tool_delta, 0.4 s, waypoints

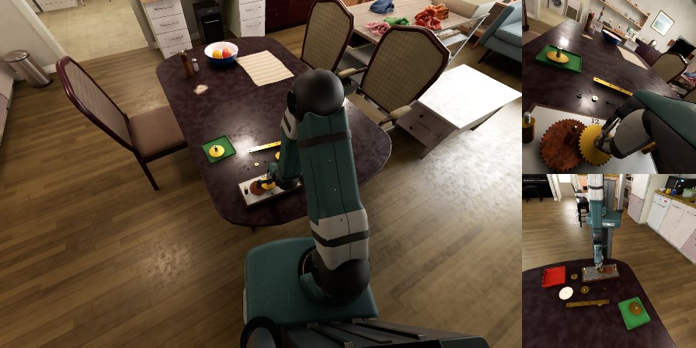R 34 786 477, -22 97 3, 3 -2 100, 4, tips 15 32 124, 16 58 126, 6 43 74. Base. Camera 863, 0 84 54, 100 0 0

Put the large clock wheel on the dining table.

R503500489500500500496t501517495i502484494m500500495 B500500500
